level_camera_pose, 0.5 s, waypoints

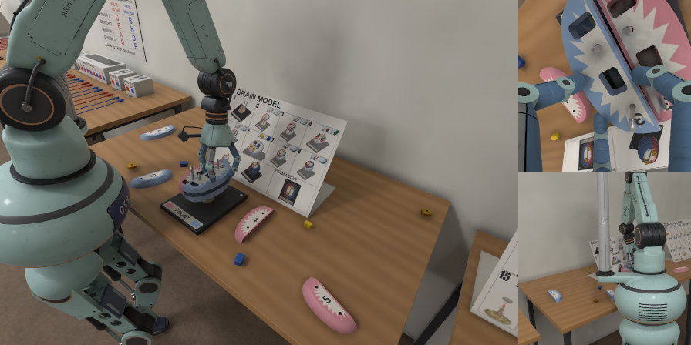R -103 478 657, -2 97 -22, 17 22 96, 57, tips 0 -31 144, 37 18 146, -35 14 146. Base. Camera 598, 2 58 81, 100 -4 0
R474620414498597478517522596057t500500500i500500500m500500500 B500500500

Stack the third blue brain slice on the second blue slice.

R474619414498597478517522596086t500479502i509508500m488511501
